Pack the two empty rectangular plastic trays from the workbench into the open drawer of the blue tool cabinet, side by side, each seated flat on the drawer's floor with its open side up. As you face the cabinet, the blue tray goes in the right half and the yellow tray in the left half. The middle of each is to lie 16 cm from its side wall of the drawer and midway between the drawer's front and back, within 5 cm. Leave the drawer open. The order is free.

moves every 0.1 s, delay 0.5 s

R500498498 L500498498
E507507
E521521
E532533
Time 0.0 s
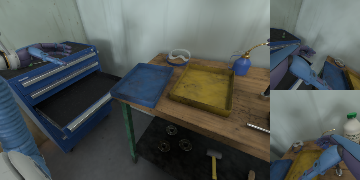C536 R618544364428545553562509578116t515473639i523611642m506611642r489611637e668598227 L426542373589535528527508404116t515527639i523389642m506389642r489389637e367646313 E534530

E529530
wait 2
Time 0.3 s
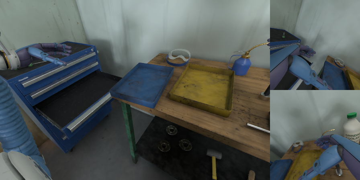C537 R619544364428545553563509577116t515473639i523611642m506611642r489611637e668598226 L427542373589535527526508404116t515527639i523389642m506389642r489389637e368645314 E534530

hold
hold
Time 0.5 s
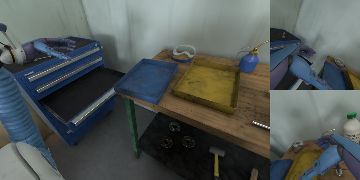C540 R627543357432545557567509573116t515473639i523611642m506611642r489611637e667597216 L436541378591535522520508402116t515527639i523389642m506389642r489389637e373644323 E538534

hold
hold
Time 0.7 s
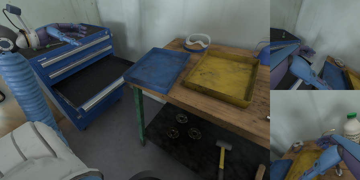C543 R634542350435545561571509570116t515473639i523611642m506611642r489611637e667596208 L444540382592535517515508401116t515527639i523389642m506389642r489389637e378643330 E541537

L504499501501500501500t500499500i500501500m500501500r500501500
L509500504502501502500t500497501i500504500m500504500r500504500
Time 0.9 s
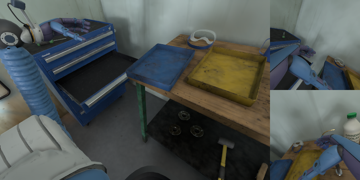C543 R635542349435545562572509569116t515473639i523611642m506611642r489611637e666596206 L446540382592535516514508401116t515527639i523389642m506389642r489389637e379643331 E541537

L516502507502502504500t500494502i500507500m500508500r500507500
L522504511503503506500t500491502i500510500m500510500r500510500
L529505515504503508500t500489501i500511500m500511500r500511500
L536506519505504510500t500491503i500511500m500510500r500511500
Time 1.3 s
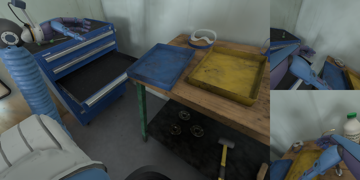C543 R635542349435545562572509569116t515473639i523611642m506611642r489611637e666596206 L446540382592535516514508401116t515527639i523389642m506389642r489389637e379643331 E541537

L542507522506504511500t500491501i500510500m500511500r500511500
L546509524507505512500t500489500i500510500m500511500r500511500
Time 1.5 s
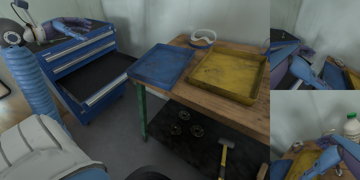C543 R635542349435545562572509569116t515473639i523611642m506611642r489611637e666596206 L448540384592537516513510401116t515525639i523392642m506392642r489391637e379642332 E541537

L548510525508504511500t500488500i500511500m500511500r500511500
L548510525508503511500t500496499i500511500m500511500r500510500
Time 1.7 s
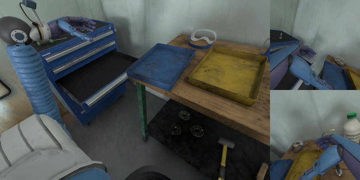C543 R635542349435545562572509569116t515473639i523611642m506611642r489611637e666596206 L453542387590541514510512401105t515519641i523399642m506399642r490398637e377640333 E541537

L548511524508503510500t500499498i500511500m500511500r500510500
L548512523509502508500t500496498i500511500m500511500r500511500
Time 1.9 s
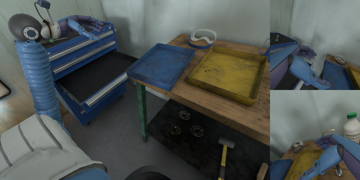C543 R635542349435545562572509569116t515473639i523611642m506611642r489611637e666596206 L461544391587548513506516402093t515513643i523406642m506405642r490405637e375636336 E541537

L548513522509501507500t500493501i500511500m500511500r500511500
L548513522509501506500t500491501i500511500m500511500r500511500
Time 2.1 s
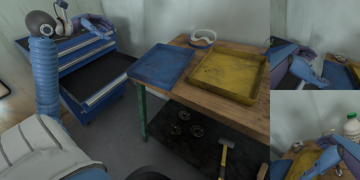C543 R635542349435545562572509569116t515473639i523611642m506611642r489611637e666596206 L471547397583555512500521402078t515505643i523412642m506413642r490412637e373630340 E541537

L547513522510501506500t500489501i500505500m500505500r500505500
L546514521510502507500t500489501i500505500m500505500r500505500
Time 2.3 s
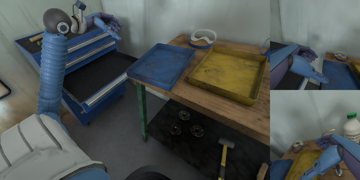C543 R635542349435545562572509569116t515473639i523611642m506611642r489611637e666596206 L480550402579560514496527404070t515504643i523419642m506419642r490418637e371623345 E541537

L543513521509503508500t500489501i500504500m500503500r500504500
L540512521508503509500t500490501
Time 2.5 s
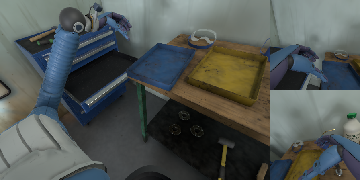C543 R635542349435545562572509569116t515473639i523611642m506611642r489611637e666596206 L490553407575564516493532406061t515502642i523426642m506427642r490425637e371617349 E541537

L537512520508504511500t500492501i499505499m500503499e526486527
L535512520507506513500t499500500i500500499m500501500e540506526
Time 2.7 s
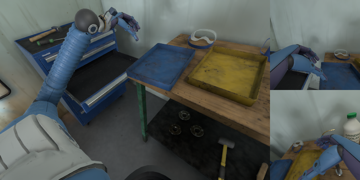C543 R635542349435545562572509569116t515473639i523611642m506611642r489611637e666596206 L500557413572567519490537408048t515496643i523433642m506433642r490432637e371611354 E541537

L534512519506507514500t500499499i500499500e544510524
L533511519506508515500t500493500i500503499m500502499e541502523
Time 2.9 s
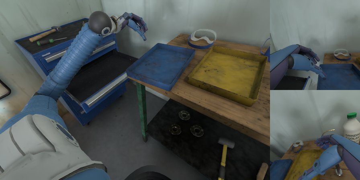C543 R635542349435545562572509569116t515473639i523611642m506611642r489611637e666596206 L509560418568569522486543411038t515489644i523435642m506435642r490434637e373604360 E541537

R500498498 L531510518507508516500t501479500i499510497m500505498
L530511517506508516500t499500500i500499500m500499500
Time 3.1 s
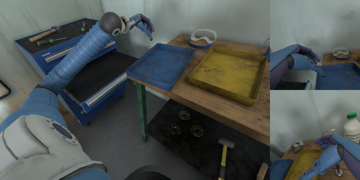C543 R634542349435545562572509569116t515473639i523611642m506611642r489611637e666596206 L517564422564573525481546413030t515483645i523438642m506437642r490437637e377600366 E541537

L529510516505507515500t500506499
L526509515505506514500
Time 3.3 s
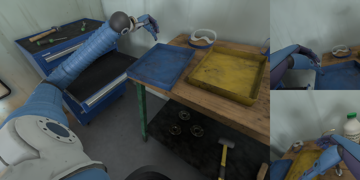C543 R634541349435545562572509569116t515473639i523611642m506611642r489611637e666596206 L524567427557578525472548417028t515482645i523439641m506438642r490437637e386602371 E541537

L521507512505505511500t500504500
L516505509504504508500
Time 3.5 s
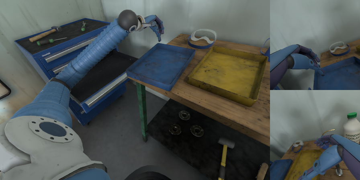C543 R634542349435545562572509569116t515473639i523611642m506611642r489611637e666596206 L530570431549583526462547421023t515477645i523440641m506439641r490437637e393601375 E541537

L511503506502503506500
L507501504501502504500i500500501
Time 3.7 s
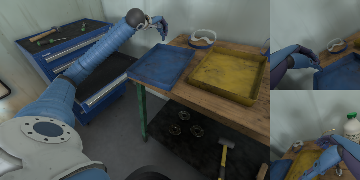C543 R634542349435545562572509569116t515473639i523611642m506611642r489611637e666596206 L536574435541587526452545425016t515472645i522442641m506440641r490437637e401600379 E541537

L504499501501501502500
hold
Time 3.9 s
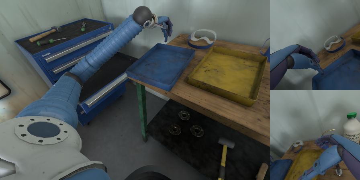C543 R634542349435545562572509569116t515473639i523611642m506611642r489611637e666596206 L541576439533590528444542428025t515478644i523438642m506438642r490437637e407600382 E541537

hold
hold
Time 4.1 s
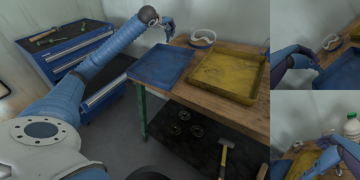C543 R634542349435545562572509569116t515473639i523611642m506611642r489611637e666596206 L543578441529591529440541431027t515479645i523438642m506437642r490437637e410599383 E541537

hold
hold
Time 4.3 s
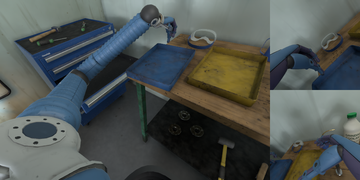C543 R634542349435545562572509569116t515473639i523611642m506611642r489611637e666596206 L545578442527592529438539432027t515480645i523437642m506437642r490437637e412599384 E541537

L500497498
L500496497
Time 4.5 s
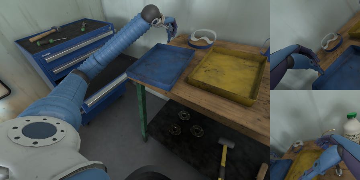C543 R634542349435545562572509569116t515473639i523611642m506611642r489611637e666596206 L545578442527592529438539432027t515480645i523438643m506437642r490437637e412599384 E541537

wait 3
L505500499499500501500
L511504499
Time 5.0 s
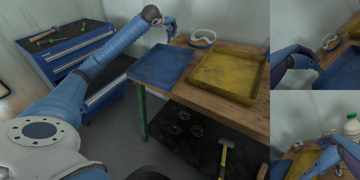C543 R634542349435545562572509569116t515473639i523611642m506611642r489611637e666596206 L545578442527592529438539432027t515480645i523438643m506437642r490437637e412599384 E541537

L520509499497500503500
L524513499496500504500t500499500i500502500m500501501r500502500
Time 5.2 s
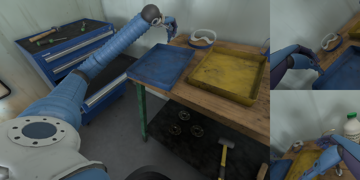C543 R634542349435545562572509569116t515473639i523611642m506611642r489611637e666596206 L545578441527592529438540432027t515480645i523438643m506437642r490437637e412599384 E541537

L520518499496500504500t500498500i500502499m500501500
L512523499497500503500t500490500i500506498m500502499r500506500
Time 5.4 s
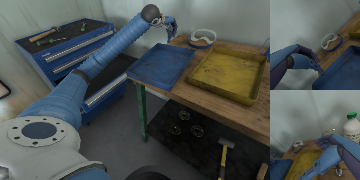C543 R634542349435545562572509569116t515473639i523611642m506611642r489611637e666596206 L545578441526592529438539432027t515480645i523438643m506437642r490437637e413599384 E541537

L505525499497500503500t500498500i500503500m500503500r500502500
L502527499497500503500t500497500i500503501m500504501r500505500
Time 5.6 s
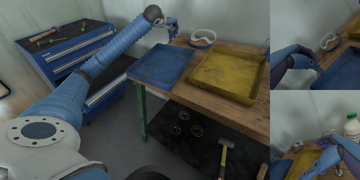C543 R634542349435545562572509569116t515473639i523611642m506611642r489611637e666596206 L549580442525593527437536431027t515480645i523438643m506437642r490437637e417600385 E541537

L501522499498500502500t500497500i500503501m500504501r500505500
L500515499499500501500t500497500i500505500m500505500
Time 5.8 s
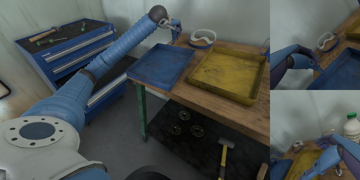C543 R634542349435545562572509569116t515473639i523611642m506611642r489611637e666596206 L553585441522595524436532430025t515479645i523439642m506438642r490438637e422602386 E541537

L500505499t500497499m500505499
Lt500499500i500501499m500501499
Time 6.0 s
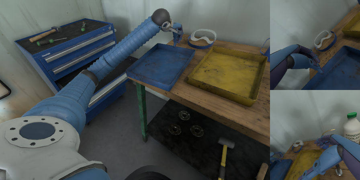C543 R634542349435545562572509569116t515473639i523611642m506611642r489611637e666596206 L554590441520596522436529429017t515473645i523442641m506439642r490442637e423603385 E541537

Lt501491500i499505498m500503499r500505500
L500501500t501482499i499509496m500505498
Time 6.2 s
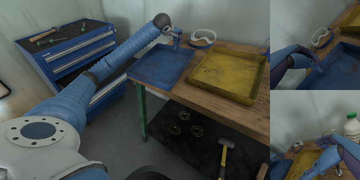C543 R634542349435545562572509569116t515473639i523611642m506611642r489611637e666596206 L555596441518596520435527429016t515474645i523443642m506442643r490444638e423605384 E541537

Lt502472497i498514495m500508497
R500498499 L500501500500500500500i498513494
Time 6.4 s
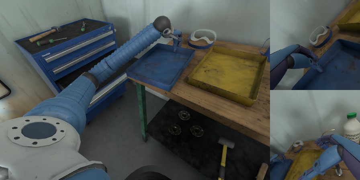C543 R634542349435545562572509569116t515473639i523611642m506611642r489611637e666596206 L555597441518596520435526429010t515471644i523447642m506445642r490446637e423606384 E541537

L500500500t502476496i497516493m500507498r500505498
L500496499t502476496i497517493
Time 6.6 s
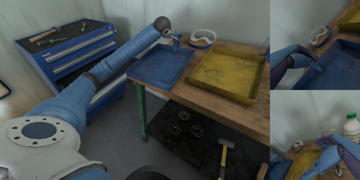C543 R634542349435545562572509569116t515473639i523611642m506611642r489611637e666596206 L555597441518597519435526429009t514471644i523447641m506446642r490447638e423606384 E541537

L500489499
L499478498501500499500
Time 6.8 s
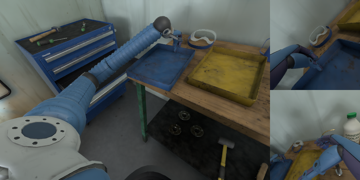C543 R634542349435545562572509569116t515473639i523611642m506611642r489611637e666596206 L555597441518596519435526429001t515465644i523448642m506449641r490450638e423606384 E541537

L498467496e505488506
L497459495501500499500e506484508
L497454495501500499500
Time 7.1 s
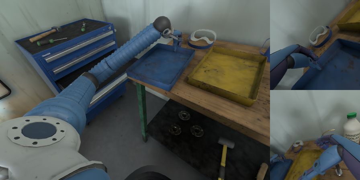C543 R634542349435545562572509569116t515473639i523611642m506611642r489611637e666596206 L555597441517597519435526429001t515465644i524449642m506450641r489451638e423606384 E541537

L497453495
L498453495500500500500
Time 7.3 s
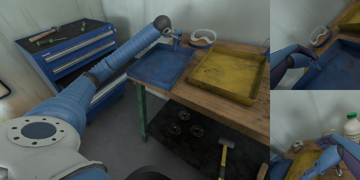C543 R634542349435545562572509569116t515473639i523611642m506611642r489611637e666596206 L555594441518596520435527429000t515465645i524449642m506450642r489451638e423605384 E541537

L498458495500500500500
L498464496500500500500
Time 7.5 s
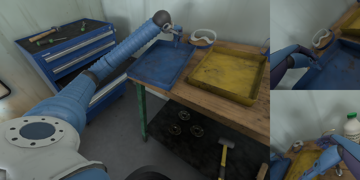C543 R634542349435545562572509569116t515473639i523611642m506611642r489611637e666596206 L554586441519596521436529429001t515465645i524448642m506450642r489451638e423601386 E541537

L498473497
L499481498i495518491m499507496r501505498
